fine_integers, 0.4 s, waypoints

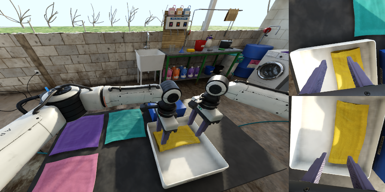R 452 -258 138, 0 0 -100, 98 21 0, 56. L 414 -82 137, 0 0 -100, 98 21 0, 56. Base. Head 0 37. Camera 157 0 574, 80 0 -60, 0 -100 0
45215,-25796,13759,-19691,-24470,-21,5640,41358,-8206,13661,-19713,-24457,16,5627,0,0,0,-12,6498

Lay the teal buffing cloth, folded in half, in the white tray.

45227,-25801,13742,-19701,-24476,-32,5679,41370,-8192,13632,-19712,-24465,0,5627,1,-1,237,-20,6499
